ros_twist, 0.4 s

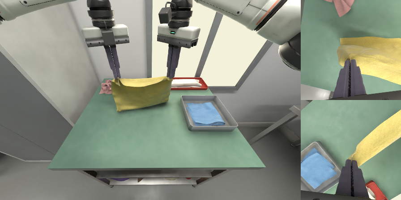R 535 -86 248, 0 0 -100, 71 71 0, 2. L 530 139 249, 1 0 -100, 41 -91 0, 2. Base. Head 0 43. Camera 153 0 457, 73 0 -68, 0 -100 0

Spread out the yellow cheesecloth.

right_twist: {linear: {x: -0.091, y: 0.001, z: -0.087}, angular: {x: 0.00, y: 0.00, z: 0.00}}
right_gripper: {position: 0.000}
left_twist: {linear: {x: -0.086, y: 0.001, z: -0.091}, angular: {x: 0.00, y: 0.00, z: 0.00}}
left_gripper: {position: 0.000}
cmd_vel: {linear: {x: 0.000, y: 0.000}, angular: {z: 0.000}}
head: {pan: 0.00, tilt: 0.00}
